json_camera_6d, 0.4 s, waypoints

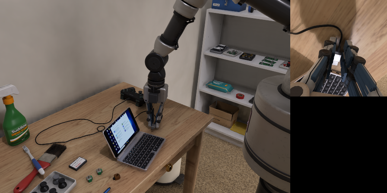R 39 96 1024, -1 88 47, 96 14 -24, 16. Camera 1362, 1 -88 -48
{"arm": {"position": [0.039, 0.096, 1.024], "rotation": [0.274, -0.453, 0.848, 0.962, 0.140, -0.236], "gripper": 0.016}}

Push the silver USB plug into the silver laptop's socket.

{"arm": {"position": [0.030, 0.111, 1.009], "rotation": [0.311, -0.447, 0.839, 0.950, 0.158, -0.268], "gripper": 0.009}}
